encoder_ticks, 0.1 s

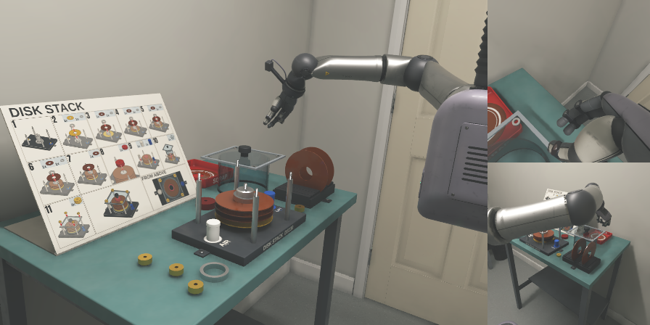R joints 121 57 62 90 78 70 -57, 608 -281 190, 42 40 -81, 27 -91 -31, 18, tips 13 24 104, 20 54 106, 5 54 106, -8 34 55. Torso joints 767. Base. Camera 33 727 388, 52 -81 -27, -83 -55 5
3423,2694,2752,3073,2935,2840,1398,18,13,24,104,20,54,106,5,54,106,-8,34,55,767,0,0,2048

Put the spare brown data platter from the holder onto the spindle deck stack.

3501,2781,2700,3280,2845,2989,1526,18,13,24,104,20,55,106,5,54,105,-8,34,55,767,0,0,2048
